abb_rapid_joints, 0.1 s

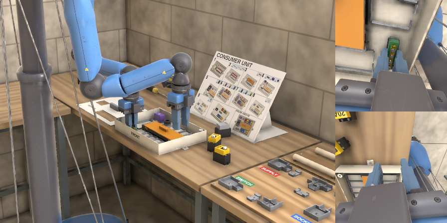R joints 10 -1 113 0 -113 38, 416 -274 143, 0 0 -100, -75 -67 0, 37. L joints -52 -13 104 0 -91 -8, 249 -1 25, 0 0 -100, -86 -50 0, 15. Torso joints 776. Base. Camera 196 -2025 850, 9 93 -35, 100 -10 0
T_ROB_R: MoveAbsJ [10.0,-0.5,113.4,0.2,-112.7,38.3], vmax, fine, tool0;
T_ROB_R: g_MoveTo 37.3;
T_ROB_L: MoveAbsJ [-52.1,-12.8,104.2,-0.2,-91.4,-7.6], vmax, fine, tool0;
T_ROB_L: g_MoveTo 14.6;
Set_torso [775.6];
Set_base [0.0,0.0,0.0];

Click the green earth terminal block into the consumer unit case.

T_ROB_R: MoveAbsJ [10.1,-0.2,112.9,0.2,-112.7,38.2], vmax, fine, tool0;
T_ROB_L: MoveAbsJ [-51.9,-12.4,101.5,-0.2,-89.2,-7.8], vmax, fine, tool0;
T_ROB_L: g_MoveTo 0.0;
